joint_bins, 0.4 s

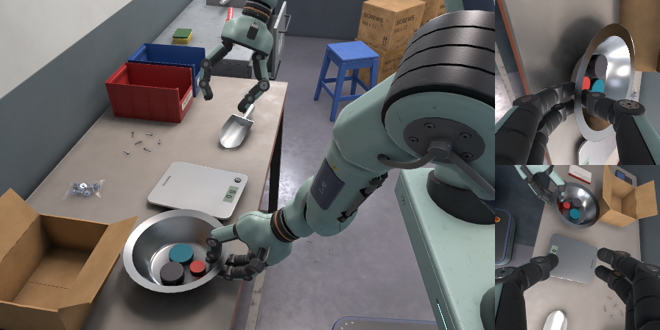R joints 15 13 5 103 1 57 -40, 601 -262 261, 31 49 -82, 94 -5 33, 58, tips 0 -41 176, 15 40 178, -15 40 178. L joints -16 44 9 131 56 -50 151, 594 16 45, 68 -12 -73, 72 -12 69, 0, tips 0 12 176, 15 -9 177, -15 -8 178. Torso joints 464. Camera 503 532 707, 5 -78 -62, -100 -7 0

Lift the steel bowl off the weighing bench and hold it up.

74 148 124 124 68 122 204 98 128 128 128 128 128 128 128 128 128 125 122 128 129 133 132 123 0 128 127 127 128 128 128 128 128 128 128
